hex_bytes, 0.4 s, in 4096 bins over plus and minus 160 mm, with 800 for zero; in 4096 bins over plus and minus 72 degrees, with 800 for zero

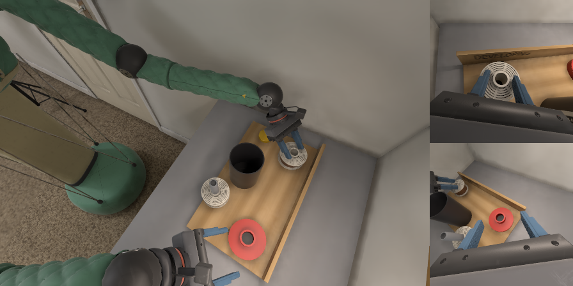R -6 517 3, 71 68 18, 25 0 -97, 80. L 230 638 311, 45 67 -59, -80 1 -61, 48. Camera 719, -6 88 48, 100 6 0

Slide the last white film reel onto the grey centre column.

8008008008008008004608428047CD8007FC801FFF
